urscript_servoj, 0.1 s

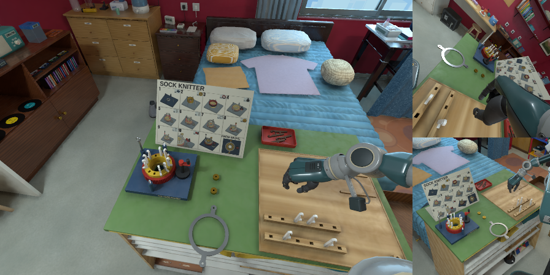R joints 74 106 -106 115 118 -32 -70, 328 -392 178, 8 -6 -99, 63 78 0, 10, tips 15 29 125, 15 65 125, 7 43 75, -10 40 66, -22 39 59. Torso joints 805. Base. Head -20 47. Camera 125 -33 746, 64 -23 -73, -34 -94 0
servoj([1.2850, 1.8537, -1.8521, 2.0026, 2.0567, -0.5603, -1.2247])
rq_move(228)
set_thumb([0.015, 0.029, 0.125])
set_index([0.015, 0.065, 0.125])
set_middle([0.007, 0.043, 0.075])
set_ring([-0.010, 0.040, 0.066])
set_little([-0.022, 0.039, 0.059])
set_torso([0.805])
set_base([0.000, 0.000, 0.0000])
set_head([-0.3487, 0.8213])

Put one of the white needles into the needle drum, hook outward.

servoj([1.3207, 1.8609, -1.9919, 1.9049, 2.2555, -0.6736, -1.5599])
rq_move(227)
set_little([-0.021, 0.039, 0.059])
set_base([0.000, 0.000, -0.0003])
